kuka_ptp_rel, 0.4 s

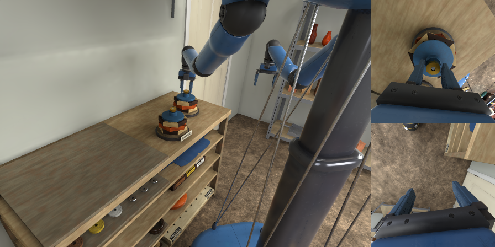R joints 5 37 75 0 -112 23, 636 -261 189, 0 0 -100, 46 89 0, 94. L joints 0 48 46 0 -94 161, 693 213 138, 0 0 -100, -32 -95 0, 42. Torso joints 728. Base. Camera -510 489 613, 85 -20 -49, -20 -98 5

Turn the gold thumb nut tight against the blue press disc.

L: PTP_REL {A1 -0.01, A2 0.16, A3 -0.41, A4 0.03, A5 0.18, A6 4.08}
L: GRIP(2.3)
